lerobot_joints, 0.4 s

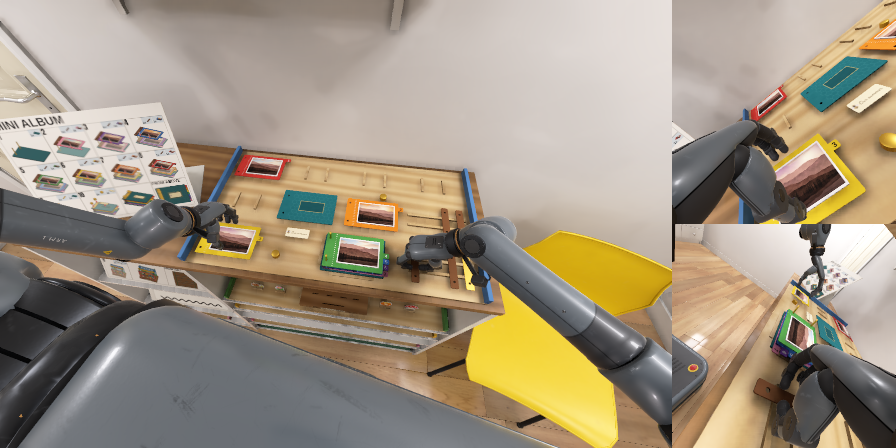R joints 25 50 -49 110 76 -58 -44, 452 -87 16, 0 0 -100, 0 100 0, 6, tips 17 29 108, 25 59 109, 6 44 66, -13 41 58. L joints -13 115 -49 123 -27 -23 138, 368 425 60, 0 0 -100, -98 -19 0, 67, tips 17 -5 124, 27 -89 125, 6 -88 125, -16 -88 121. Torso joints 762. Base. Head 19 56. Camera 117 23 645, 53 18 -83, 32 -95 0
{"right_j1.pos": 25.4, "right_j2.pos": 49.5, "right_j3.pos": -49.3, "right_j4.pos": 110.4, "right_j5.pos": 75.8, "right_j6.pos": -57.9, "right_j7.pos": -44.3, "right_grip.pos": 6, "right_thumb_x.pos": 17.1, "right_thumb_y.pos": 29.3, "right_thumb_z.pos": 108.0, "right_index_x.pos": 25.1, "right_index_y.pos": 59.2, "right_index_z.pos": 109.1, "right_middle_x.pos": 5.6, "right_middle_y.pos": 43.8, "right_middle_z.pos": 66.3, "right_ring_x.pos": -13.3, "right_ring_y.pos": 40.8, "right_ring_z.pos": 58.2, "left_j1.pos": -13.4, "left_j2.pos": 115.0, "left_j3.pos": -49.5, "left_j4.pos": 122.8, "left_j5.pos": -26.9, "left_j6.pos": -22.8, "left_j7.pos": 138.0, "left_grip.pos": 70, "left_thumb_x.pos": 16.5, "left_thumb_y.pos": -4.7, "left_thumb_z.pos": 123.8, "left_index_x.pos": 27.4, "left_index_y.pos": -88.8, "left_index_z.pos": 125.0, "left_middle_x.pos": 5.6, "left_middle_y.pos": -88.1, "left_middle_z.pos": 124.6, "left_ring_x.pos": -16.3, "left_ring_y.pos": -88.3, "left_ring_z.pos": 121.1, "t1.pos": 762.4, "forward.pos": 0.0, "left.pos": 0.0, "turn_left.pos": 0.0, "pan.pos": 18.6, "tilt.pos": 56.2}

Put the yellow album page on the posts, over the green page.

{"right_j1.pos": 26.0, "right_j2.pos": 50.9, "right_j3.pos": -48.1, "right_j4.pos": 113.0, "right_j5.pos": 76.6, "right_j6.pos": -59.3, "right_j7.pos": -42.5, "right_grip.pos": 0, "right_thumb_x.pos": 18.3, "right_thumb_y.pos": 38.2, "right_thumb_z.pos": 104.7, "right_index_x.pos": 24.1, "right_index_y.pos": 51.4, "right_index_z.pos": 104.9, "right_middle_x.pos": 5.6, "right_middle_y.pos": 43.9, "right_middle_z.pos": 63.7, "right_ring_x.pos": -13.3, "right_ring_y.pos": 41.8, "right_ring_z.pos": 56.5, "left_j1.pos": -13.4, "left_j2.pos": 115.0, "left_j3.pos": -49.5, "left_j4.pos": 122.8, "left_j5.pos": -27.0, "left_j6.pos": -22.8, "left_j7.pos": 138.1, "left_grip.pos": 70, "left_thumb_x.pos": 16.9, "left_thumb_y.pos": -5.0, "left_thumb_z.pos": 123.8, "left_index_x.pos": 27.3, "left_index_y.pos": -88.5, "left_index_z.pos": 125.0, "left_middle_x.pos": 5.6, "left_middle_y.pos": -88.3, "left_middle_z.pos": 124.6, "left_ring_x.pos": -16.5, "left_ring_y.pos": -88.5, "left_ring_z.pos": 121.1, "t1.pos": 762.5, "forward.pos": 0.0, "left.pos": 0.0, "turn_left.pos": 0.0, "pan.pos": 18.7, "tilt.pos": 56.1}
